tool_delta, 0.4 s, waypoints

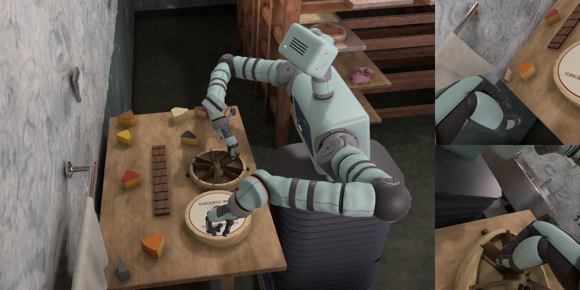R 32 1028 1219, 3 100 -9, 46 -9 -88, 0, tips 13 33 105, 14 44 106, 5 37 55. L -13 902 759, 0 100 0, 100 0 -3, 6, tips 13 -26 105, 13 -53 105, 5 -37 62. Base. Camera 1098, -1 62 78, 100 2 0

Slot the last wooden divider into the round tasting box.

R500500510500500500500t502508498i501492497m500499501 L500500500501500501501t500501500i500500500m500500500 B500500500
